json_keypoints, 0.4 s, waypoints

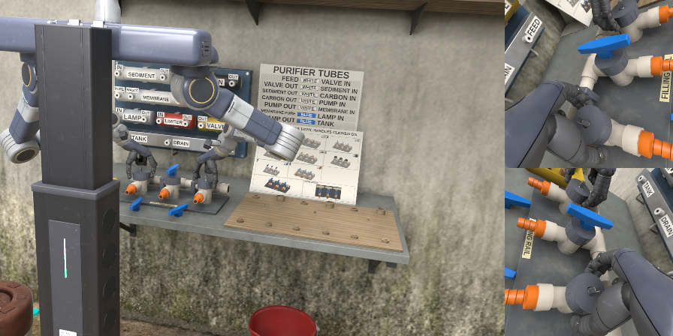R 491 -125 84, 0 -1 -100, 45 89 -1, 64, tips 15 7 124, 24 86 125, 7 86 125, -10 40 66, -22 39 59. L 487 126 84, 0 0 -100, -68 73 0, 64, tips 15 -7 125, 24 -86 126, 6 -86 125, -10 -40 66, -21 -39 59. Base. Camera -1054 -599 582, 95 19 -26, 21 -97 7
{"right": {"points": [490.3, -123.9, 204.1, 471.5, -162.5, 84.4, 509.7, -87.6, 83.8], "thumb": [14.7, 6.8, 124.3], "index": [24.2, 85.9, 125.3], "middle": [6.6, 86.0, 125.3], "ring": [-9.8, 40.1, 65.8], "little": [-21.6, 38.8, 59.4]}, "left": {"points": [487.2, 126.0, 203.6, 458.7, 157.2, 83.6, 516.2, 95.3, 83.6], "thumb": [15.2, -6.7, 124.6], "index": [23.7, -86.0, 125.7], "middle": [6.0, -86.4, 125.5], "ring": [-9.7, -40.0, 65.8], "little": [-21.4, -39.2, 59.5]}, "base": [0.0, 0.0, 0.000]}

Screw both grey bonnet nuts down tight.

{"right": {"points": [491.3, -123.4, 205.5, 504.8, -163.6, 85.6, 478.5, -83.9, 85.3], "thumb": [14.6, 7.0, 124.3], "index": [23.8, 86.0, 125.2], "middle": [6.5, 86.6, 125.3], "ring": [-9.9, 40.0, 65.1], "little": [-20.9, 39.6, 58.6]}, "left": {"points": [487.8, 125.1, 203.7, 445.4, 127.2, 83.7, 530.3, 123.7, 83.8], "thumb": [15.4, -6.9, 124.6], "index": [23.7, -86.1, 125.7], "ring": [-9.7, -40.2, 65.7], "little": [-21.1, -39.3, 58.9]}, "base": [0.0, 0.2, 0.000]}
